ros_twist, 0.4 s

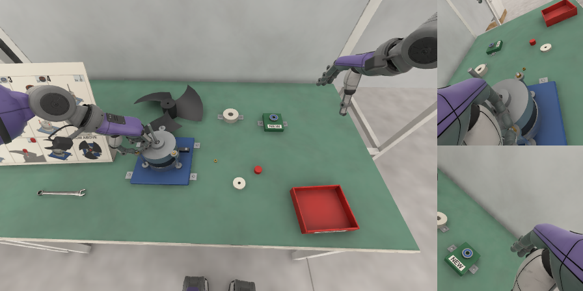R 527 -265 209, 0 0 -100, 97 23 0, 96, tips 15 -12 123, 21 106 124, 4 106 125, -13 107 122. L 388 259 89, -8 3 -100, -51 86 6, 0, tips 18 -35 106, 20 -55 108, 7 -45 63, -11 -43 56. Base. Head 4 55. Camera 114 5 537, 57 4 -82, 8 -100 0

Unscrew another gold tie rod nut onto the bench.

right_twist: {linear: {x: 0.000, y: 0.000, z: 0.000}, angular: {x: 0.00, y: 0.00, z: 0.00}}
right_gripper: {position: 0.096}
right_thumb: {thumb_x: 0.000, thumb_y: 0.000, thumb_z: 0.000}
right_index: {index_x: 0.000, index_y: 0.000, index_z: 0.000}
right_middle: {middle_x: 0.000, middle_y: 0.000, middle_z: 0.000}
right_ring: {ring_x: 0.000, ring_y: 0.000, ring_z: 0.000}
left_twist: {linear: {x: -0.003, y: 0.004, z: 0.000}, angular: {x: 0.00, y: -0.01, z: 1.31}}
left_gripper: {position: 0.000}
left_thumb: {thumb_x: 0.000, thumb_y: 0.000, thumb_z: 0.000}
left_index: {index_x: 0.000, index_y: 0.000, index_z: 0.000}
left_middle: {middle_x: 0.000, middle_y: 0.000, middle_z: 0.000}
left_ring: {ring_x: 0.000, ring_y: 0.000, ring_z: 0.000}
cmd_vel: {linear: {x: 0.000, y: 0.000}, angular: {z: 0.000}}
head: {pan: 0.00, tilt: 0.00}
